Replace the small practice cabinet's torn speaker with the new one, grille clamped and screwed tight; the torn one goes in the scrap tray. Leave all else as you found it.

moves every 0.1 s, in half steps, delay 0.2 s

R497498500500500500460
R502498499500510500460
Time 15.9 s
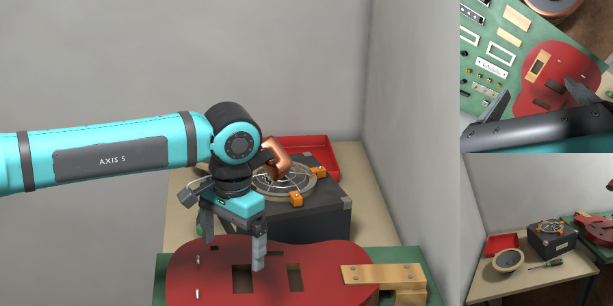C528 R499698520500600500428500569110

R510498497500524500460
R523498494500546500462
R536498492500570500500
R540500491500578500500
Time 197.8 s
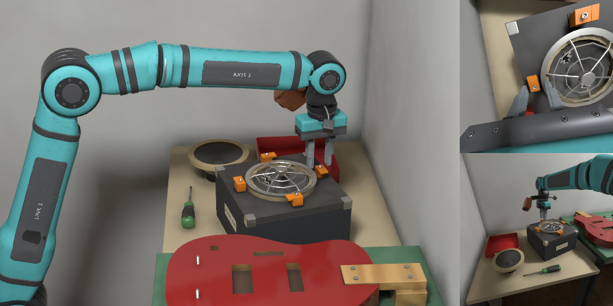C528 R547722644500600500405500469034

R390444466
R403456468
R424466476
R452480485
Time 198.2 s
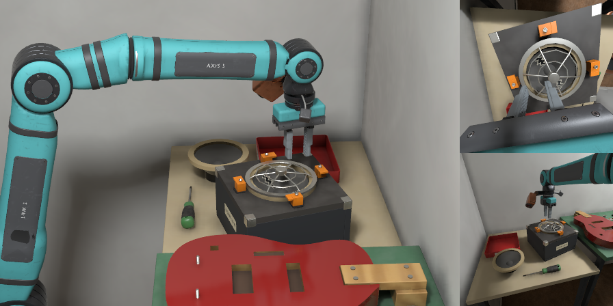C528 R533714639500600500405500469034

hold
hold
hold
hold
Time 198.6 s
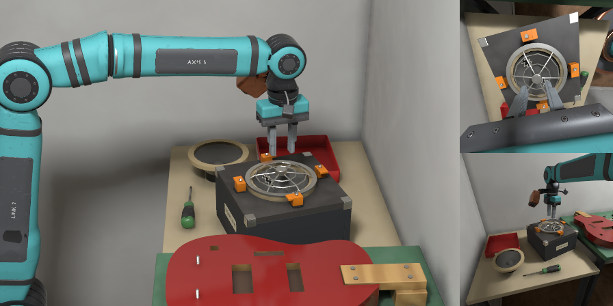C528 R525711637500600500405500469034

R497506500500500500506
R497518500
R497536500
R498548501
R497552502
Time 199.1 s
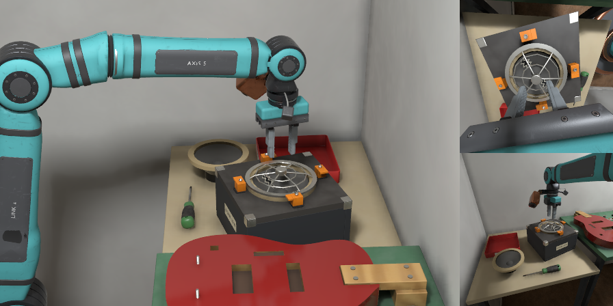C528 R525713637500600500405500469040

R496548501
R496536501
R497524500
hold
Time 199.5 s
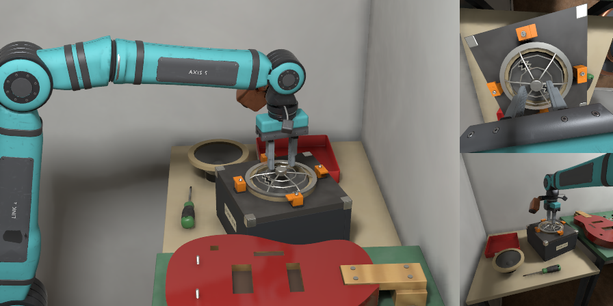C528 R525721637500600500405500469040

hold
hold
hold
R497498500500500500460
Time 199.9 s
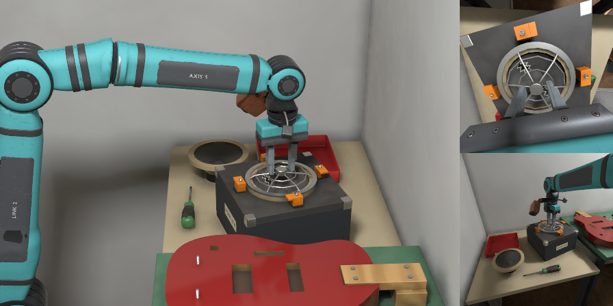C528 R525723637500600500405500469040

hold
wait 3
R498494501
R497486500
R496472501
